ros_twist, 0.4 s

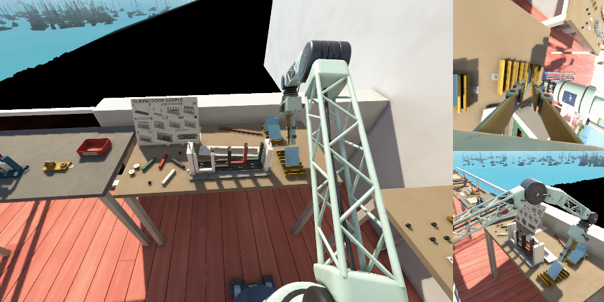R 809 -226 127, -66 -1 -76, -76 -1 66, 18. Base. Camera 62 205 783, 72 -5 -69, -7 -100 0

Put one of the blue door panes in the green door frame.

twist: {linear: {x: -0.028, y: -0.002, z: -0.034}, angular: {x: 0.00, y: 0.00, z: -0.02}}
gripper: {position: 0.018}
cmd_vel: {linear: {x: 0.000, y: 0.000}, angular: {z: 0.000}}
